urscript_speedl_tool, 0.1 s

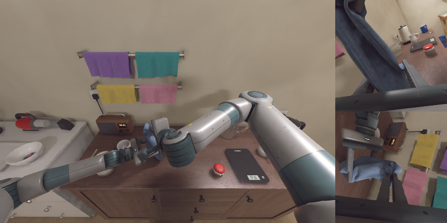R -69 366 378, -37 50 78, -22 -86 45, 7. L -30 514 416, 90 9 44, 38 37 -85, 65. Base. Head 0 35. Camera 800, 0 58 82, 100 0 0

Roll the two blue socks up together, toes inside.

speedl(in_tool([0.000, 0.000, 0.000, 0.00, 0.00, 0.00]), a=5) # right
rq_move(243) # right
speedl(in_tool([0.000, 0.000, 0.000, 0.00, 0.00, 0.00]), a=5) # left
rq_move(126) # left
set_base([0.000, 0.000, 0.00])
set_head([0.00, 0.00])
